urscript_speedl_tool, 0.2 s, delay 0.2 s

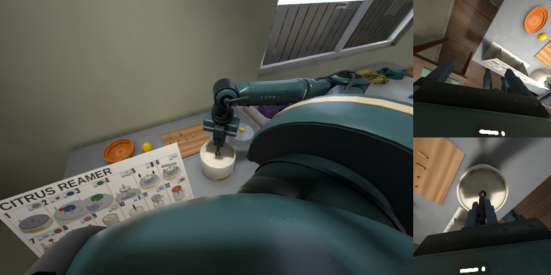R 47 404 337, -1 100 0, 96 1 -29, 15. L -552 130 65, 0 100 0, 74 0 67, 110. Base. Head -42 48. Camera 1383, 0 74 67, 100 0 0

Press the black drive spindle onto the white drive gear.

speedl(in_tool([0.003, -0.001, 0.021, 0.00, 0.00, 0.00]), a=5) # right
rq_move(254) # right
speedl(in_tool([0.000, 0.000, 0.000, 0.00, 0.00, 0.00]), a=5) # left
rq_move(0) # left
set_base([0.000, 0.000, 0.00])
set_head([0.00, 0.00])
